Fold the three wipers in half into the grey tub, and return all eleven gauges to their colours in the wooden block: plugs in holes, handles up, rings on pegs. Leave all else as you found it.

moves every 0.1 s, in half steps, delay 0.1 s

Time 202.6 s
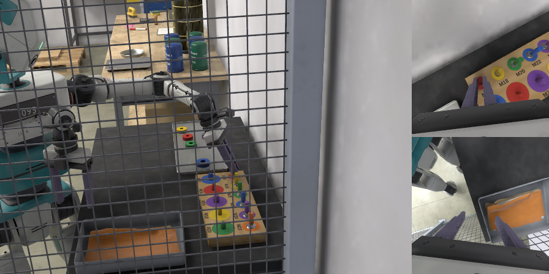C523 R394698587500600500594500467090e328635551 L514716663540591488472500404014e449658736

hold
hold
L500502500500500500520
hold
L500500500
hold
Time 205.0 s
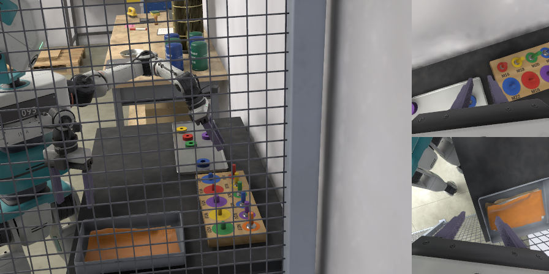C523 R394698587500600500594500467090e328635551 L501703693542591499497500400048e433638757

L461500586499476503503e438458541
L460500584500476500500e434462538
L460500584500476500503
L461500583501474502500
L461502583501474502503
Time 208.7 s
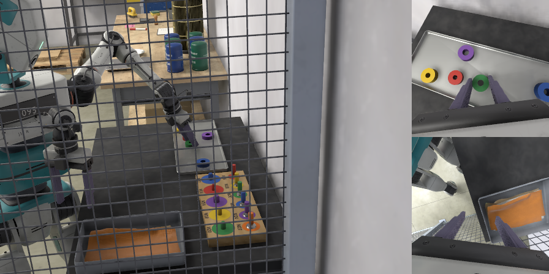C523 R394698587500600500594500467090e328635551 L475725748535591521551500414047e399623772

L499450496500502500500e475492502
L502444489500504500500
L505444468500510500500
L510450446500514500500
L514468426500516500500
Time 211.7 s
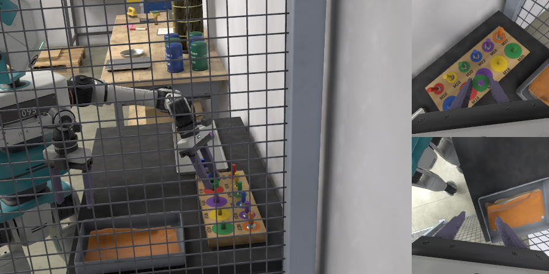C523 R394698587500600500594500467090e328635551 L495707624536591481451501413047e457665708

L513500415499518498500
L514498416499518498500
L513498422499516498500
L512500427499514498500
L510502436499512498500
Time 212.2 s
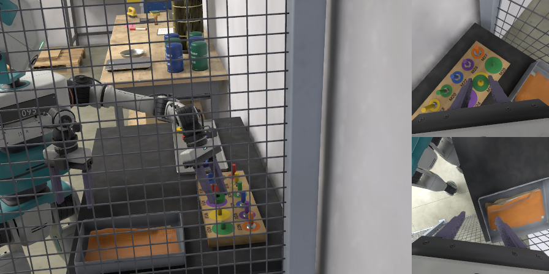C523 R394698587500600500594500467090e328635551 L499708600531592475437500423047e456664687

L510504443499510498500
L509506451497508499500
L507508460
L506512470499502498500
L503514479
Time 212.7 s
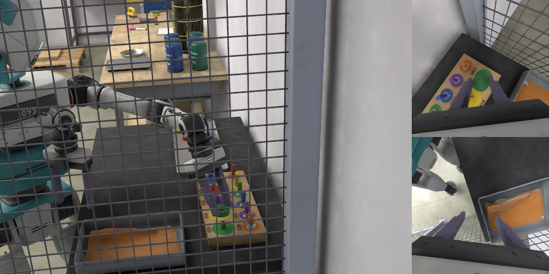C523 R394698587500600500594500467090e328635551 L501709585529591472430500428047e453663672

L501512487
L501510494
L502506499
hold
hold
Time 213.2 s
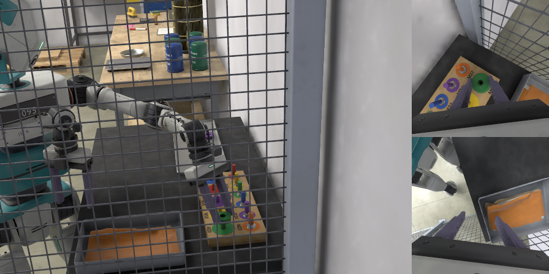C523 R394698587500600500594500467090e328635551 L502713582530591471430500429047e451663669

hold
L500502500
L500504500
L500506500
L500506500
L500508500
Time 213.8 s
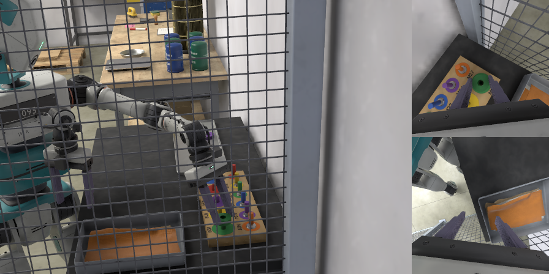C523 R394698587500600500594500467090e328635551 L502714582530591471430500429047e451664669

L500508500
L500508500
L500508500
L498510501
L498510501
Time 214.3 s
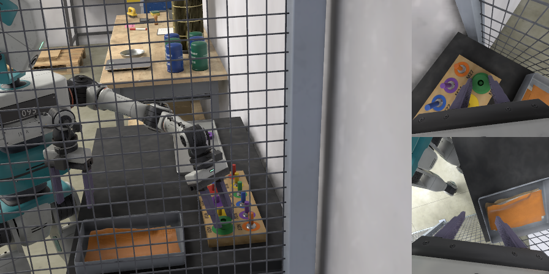C523 R394698587500600500594500467090e328635551 L502717582530591471430500429047e451665669

L500510500
L500508500
L500506500
L500504500
hold
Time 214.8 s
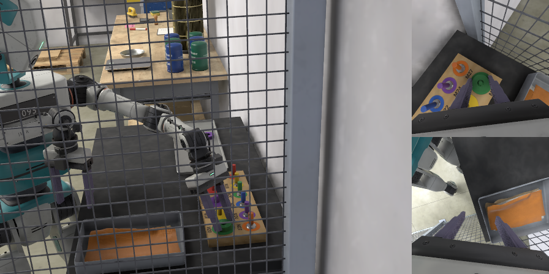C523 R394698587500600500594500467090e328635551 L502719582530591471430500429047e450666669

L500500500
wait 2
L500500500501500502513
hold
L500498500500500500500
hold
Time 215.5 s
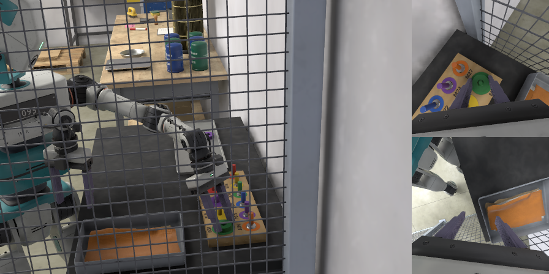C523 R394698587500600500594500467090e328635551 L502720582529592472430500429047e450666668

hold
hold
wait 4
L500494500
L498486501e505486504
L498474504
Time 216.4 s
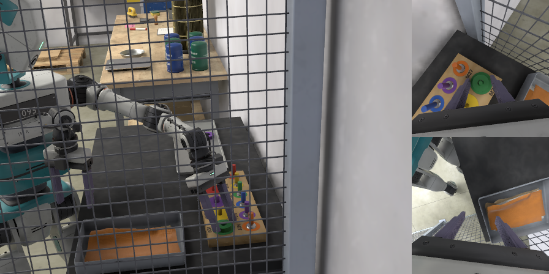C523 R394698587500600500594500467090e328635551 L502718582529591472430500429060e450666669

L499466510
L496466527500496500500
L490470547501494502500
L487480568499492503500
L487488578499490503500
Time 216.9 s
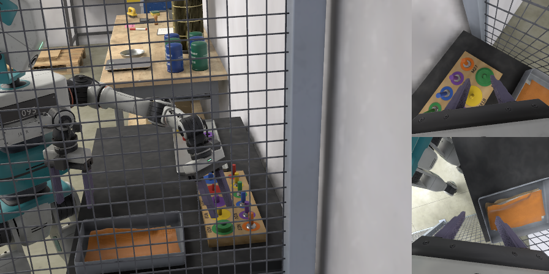C523 R394698587500600500594500467090e328635551 L500710592530591473433500426060e455664680

L485496586501488504500
L483500588502488506500
L483502590503486505500
L483502590502486503500
L483500590501486504500
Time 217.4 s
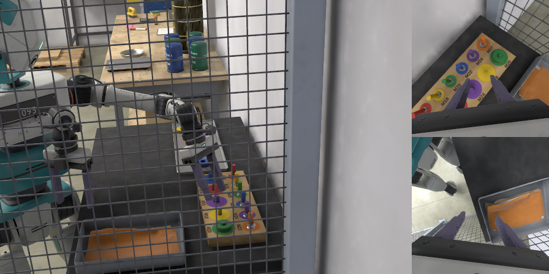C523 R394698587500600500594500467090e328635551 L496709614531592477441499419060e457666698

L483500590502486506500
L483502590503486505500e491482580
L483502590501486504500
L483502590501486504500
L483500590502484506500
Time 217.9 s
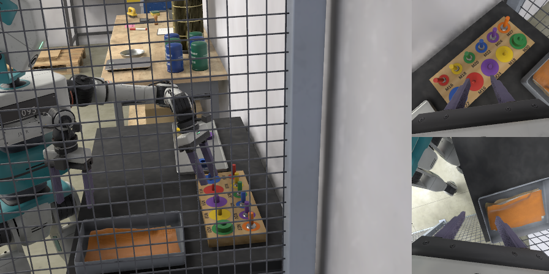C523 R394698587500600500594500467090e328635551 L491709639531593481453497412060e455663721

L484500589502484506500
L484500589502484503500
L483502590502484503500
L483500590501486504500
L483500590502486506500
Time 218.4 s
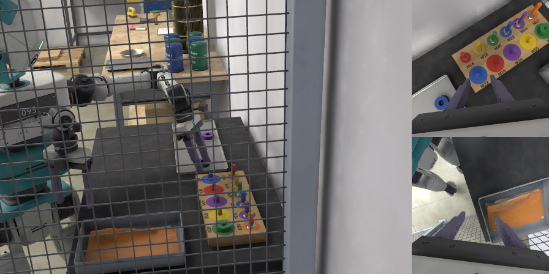C523 R394698587500600500594500467090e328635551 L486709666530594486468496405060e443649747

L483500590502484506500
L483500588501484504500
L482500589501484504500e438448548
L483500590502484503500
L484500589502484503500
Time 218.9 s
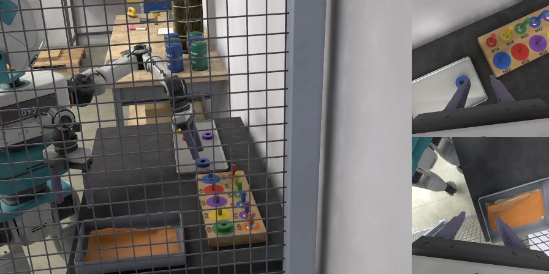C523 R394698587500600500594500467090e328635551 L482709688528596491481496402060e430636759

L483500590501484504500
L484500589501484504500
L483500590501484504500
L482500589501484504500
L483500588502486503500
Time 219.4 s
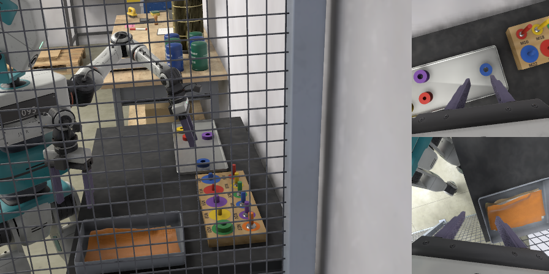C523 R394698587500600500594500467090e328635551 L477709716526597496498496400060e408623769

L484500589502486503500
L483500590501484504500e446494512
L482500589501484504500
L483500590502486503500
L483500590502486503500
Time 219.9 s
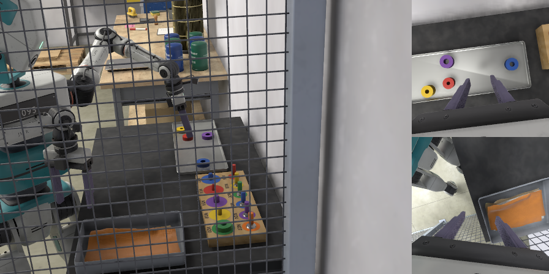C523 R394698587500600500594500467090e328635551 L472709740523597500512497401060e393620772

L482500589502486503500
L483500590502486503500
L484500589501486504500
L484500589501486504500
L483504588502488503500
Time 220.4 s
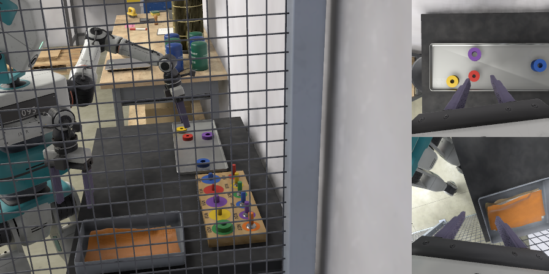C523 R394698587500600500594500467090e328635551 L468709763520598502524498403060e385620772

L482508586502488503500
L484516578502488503500
L487524568501490502500
L491536552503492501500
L493544536
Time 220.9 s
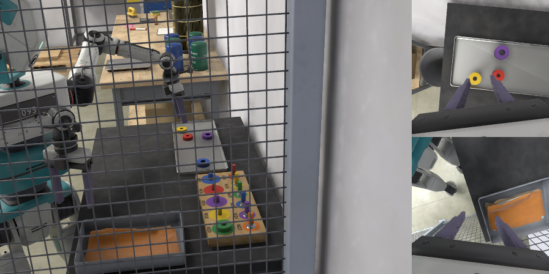C523 R394698587500600500594500467090e328635551 L464715785517598505534499406060e382624774

L496544519501498502500
L500542507
L501536502
L500528500
L500520500
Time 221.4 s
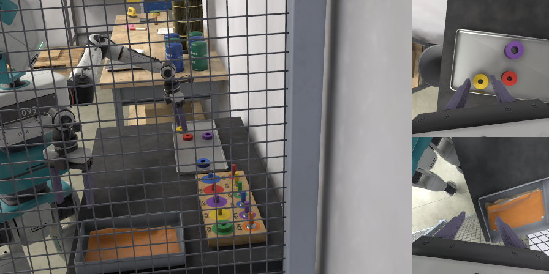C523 R394698587500600500594500467090e328635551 L464726788516599506535500406060e385628775

L500514500
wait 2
L500500500500500500460
L500500500500500500460
L500500500500500500460
hold
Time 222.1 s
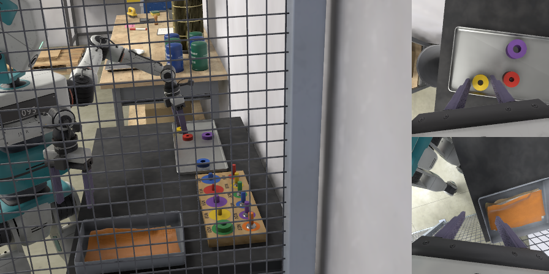C523 R394698587500600500594500467090e328635551 L464727788516599506535500406057e385629775

L500500500500500500460
L500500500500500500490
L500500500500500500490
L500500500500500500490
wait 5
L500492500
L500484500
L500472500e487496499
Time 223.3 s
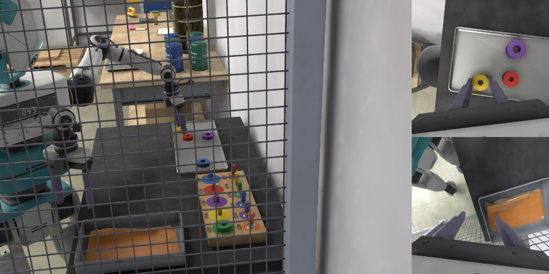C523 R394698587500600500594500467090e328635551 L464726788516599506535500406045e385629775

L499460498
L499446496500502500500
L502438489500504500500
L507440467500508500500
L511446445500510500500
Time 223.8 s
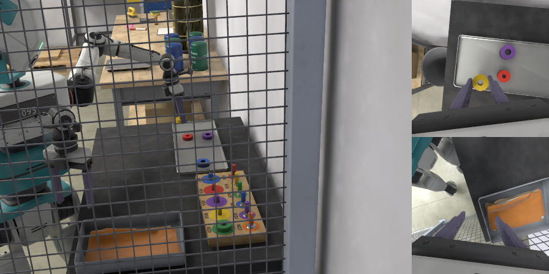C523 R394698587500600500594500467090e328635551 L464712784516598506532500405045e381623774

L515464425500512500500
L516482415500514500500
L517494410498514501500
L519498409497514499500
L517498410499514498500
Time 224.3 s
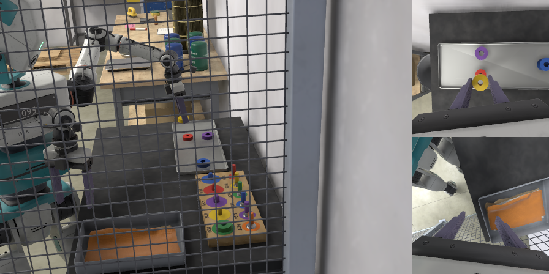C523 R394698587500600500594500467090e328635551 L469707761517599504520500402045e386619772

L517498410500514500500
L519500409498514501500
L519500409497514499500
L517498410499516498500
L517498410500516500500
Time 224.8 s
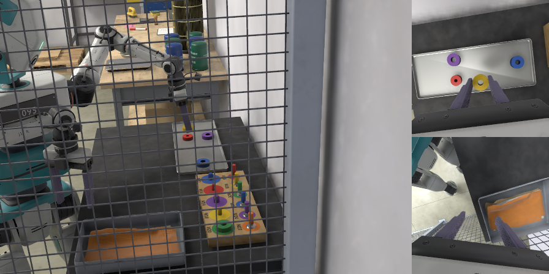C523 R394698587500600500594500467090e328635551 L473707739517598501508500400045e396618770

L517500410500516500500e558518490
L518500411500516500500e560524489
L518498411497516499500
L517498410497516499500
L518500407500516500500
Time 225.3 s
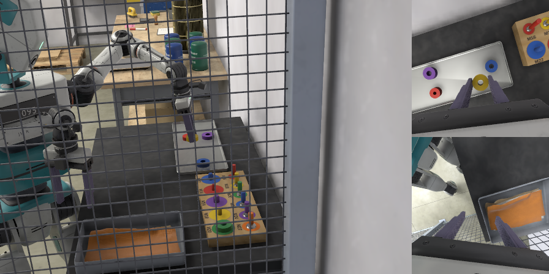C523 R394698587500600500594500467090e328635551 L478706711517598498491500400045e416624765

L519500409500516500500
L519500409499516498500
L517498410499516498500
L517498410500516500500
L517500410500516500500
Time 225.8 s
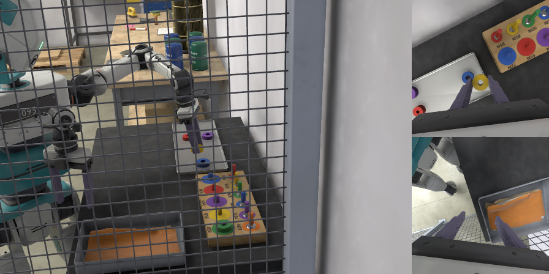C523 R394698587500600500594500467090e328635551 L483706686517599496476500403045e436640755

L517500410499516498500
L519498409499516498500
L519498409499516498500e549566418
L517500410500516500500e541552413
L517498410499516498500e534542410
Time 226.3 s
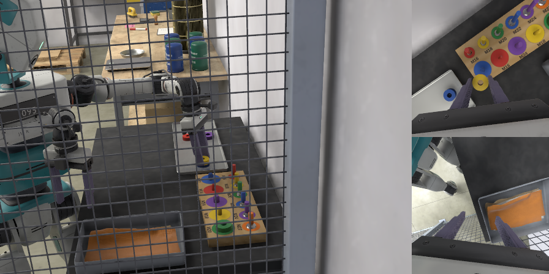C523 R394698587500600500594500467090e328635551 L488707663516599494463500407045e449657738

L517500410499516498500e528530412
L517500410499514498500
L517498410499514498500
L517498410499514498500
L517498410499514498500
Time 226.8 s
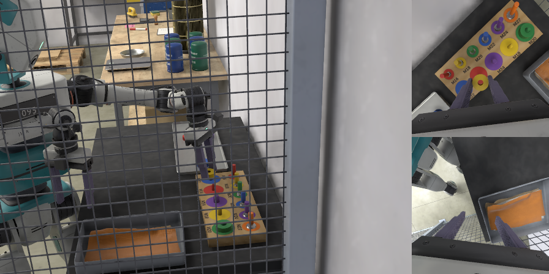C523 R394698587500600500594500467090e328635551 L492707638515599492450500413045e456665712

L518498414499512498500
L517500420499512498500
L514502426499510498500
L513502432497508499500
L514504441497508499500
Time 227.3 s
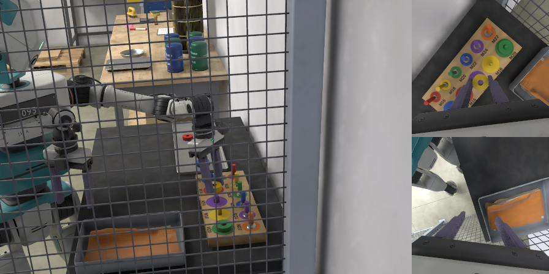C523 R394698587500600500594500467090e328635551 L497707614513599490440500420045e456664685

L512508449499508498500
L509510456
L506514462499502498500
L507518474
L505520485
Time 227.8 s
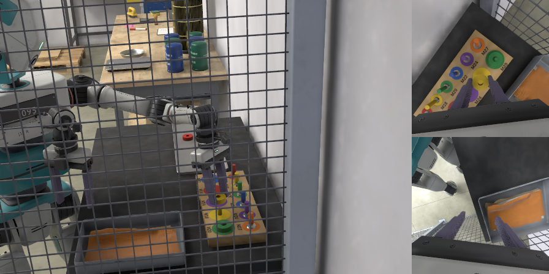C523 R394698587500600500594500467090e328635551 L499711603513599489437500422045e453662673

L501518494
L501516497
L500512500
L500510500
L500510500
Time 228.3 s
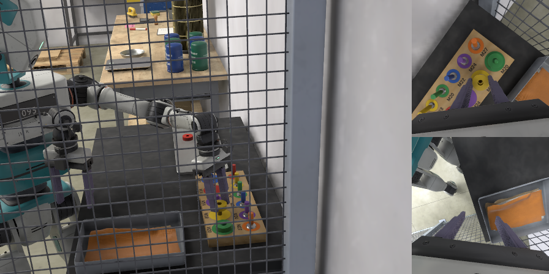C523 R394698587500600500594500467090e328635551 L499715602514598489437500422045e453663673

L500512500
L500512500
L500512500
L498512501
L498510501
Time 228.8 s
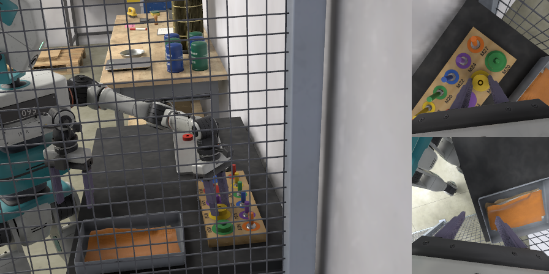C523 R394698587500600500594500467090e328635551 L499719602514598489437500422045e452665673

L500508500
L500508500
hold
hold
L500500500
hold
L500500500500500500512
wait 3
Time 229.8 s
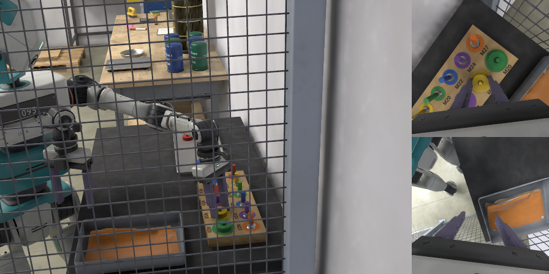C523 R394698587500600500594500467090e328635551 L499720602514598489437500422045e452666673

hold
hold
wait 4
L500494500
L500484500
L499472503
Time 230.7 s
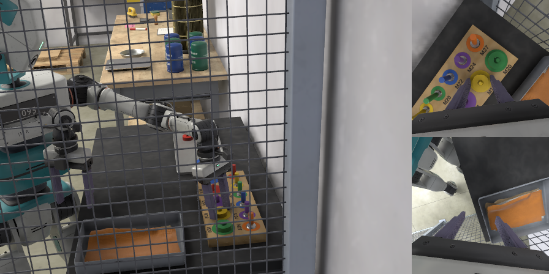C523 R394698587500600500594500467090e328635551 L499720602514598489437500422057e452666673

L501466509
L499462524500496500500e512484526
L498466544500492500500
L497476564500490500500
L497486579501488502500
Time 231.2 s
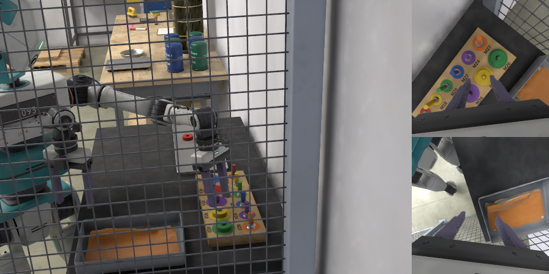C523 R394698587500600500594500467090e328635551 L499710609515598489440500420057e455664683

L497492586501486502500
L496498589500486500503
L496502591500486500500
L496502591501484502500
L494500590501484502500
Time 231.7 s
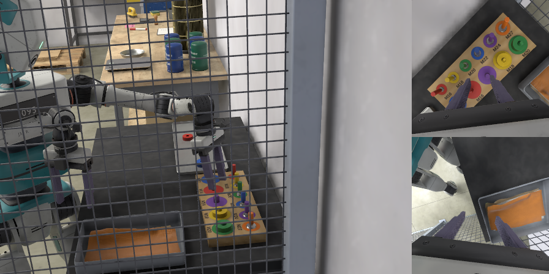C523 R394698587500600500594500467090e328635551 L498709633517598491451500413060e457666706

L496500589501484502500
L497500590501484502500
L497500590500482500500
L496500591500482500500
L496500591501482502500
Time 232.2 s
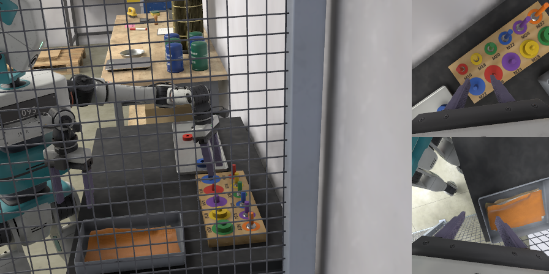C523 R394698587500600500594500467090e328635551 L497709658518598494466500406060e452662730

L496500589501482502500
L496500589500482500500
L494500590500482500500
L496500591500482500503
L497500590500482500500e453430552
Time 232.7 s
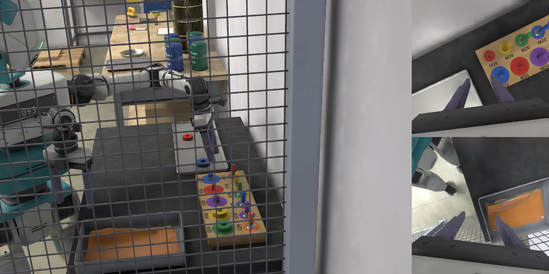C523 R394698587500600500594500467090e328635551 L496709681519598497481500402060e444650747

L494498590500482500500
L494498590500482500500
L496500591501484502500
L497500590500484500500
L497500590500482500500
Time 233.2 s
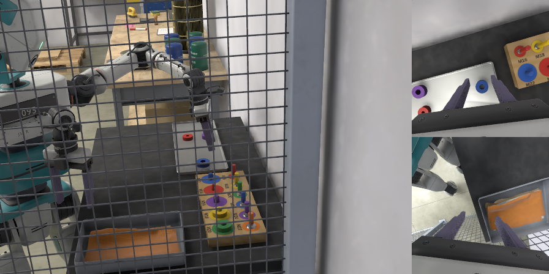C523 R394698587500600500594500467090e328635551 L495709706520598500498500400063e429632759

L494500590500482500500
L494500590500482500500
L497500590502484499500
L497500590502484499500
L494500590500484500500
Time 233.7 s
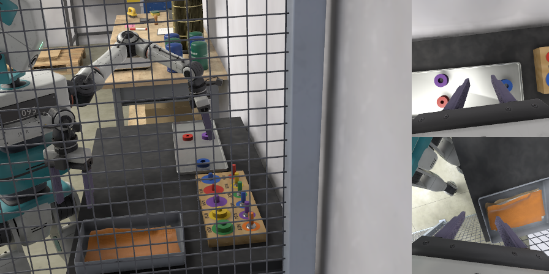C523 R394698587500600500594500467090e328635551 L494709733520598503516500401063e415622765

L494500590500484500503
L496504589500486500500
L497508586502486499500
L497516579503486501500
L497524569501488502500
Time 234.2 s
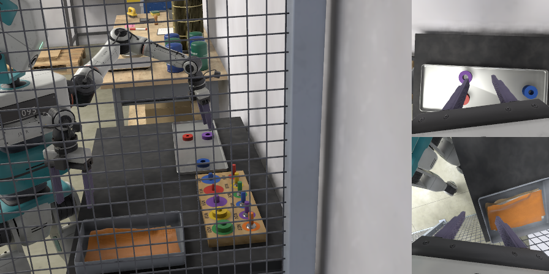C523 R394698587500600500594500467090e328635551 L493710755520598505529499404066e410621767

L498534552500492500500
L498542537502494499500
L499544520
L500542507
L500536500
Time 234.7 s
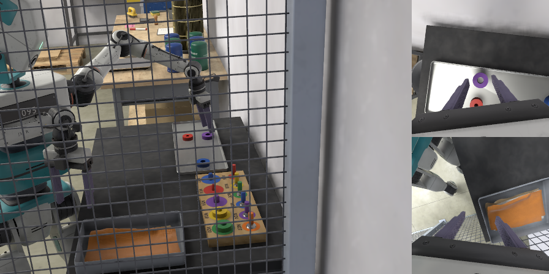C523 R394698587500600500594500467090e328635551 L492720768519598507535500406066e410624768

L500528500
L500520500
L500514500
hold
hold
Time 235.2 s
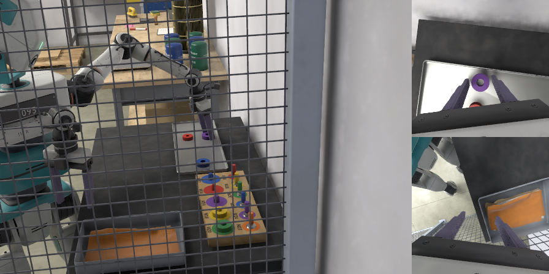C523 R394698587500600500594500467090e328635551 L492727768519598508536500407066e413626768

hold
L500500500500500500460
L500500500500500500460
L500500500500500500460
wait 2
L500500500500500500460
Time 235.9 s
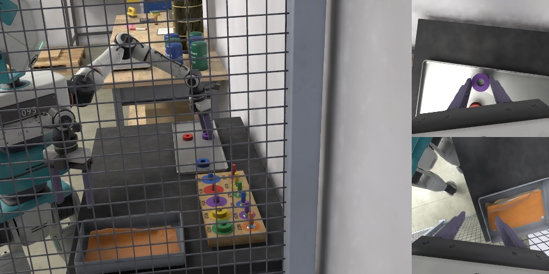C523 R394698587500600500594500467090e328635551 L492727768519598508535500407052e413626768

L500500500500500500490
L500500500500500500490
L500500500500500500490
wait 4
L500494500
L500484500
L501470502
L500460500
L499448496500502500500
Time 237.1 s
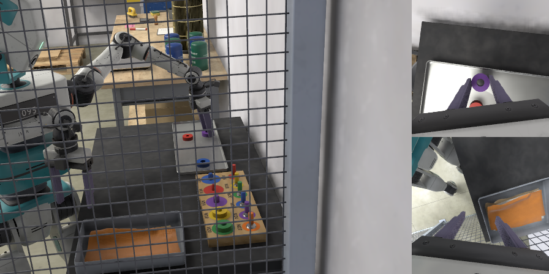C523 R394698587500600500594500467090e328635551 L492723768519598508535500407052e412625768

L500440488500506500500
L501438468500510500500
L501446444500512500500
L503464424500514500500e502498499
L503480414498516501500e512502497
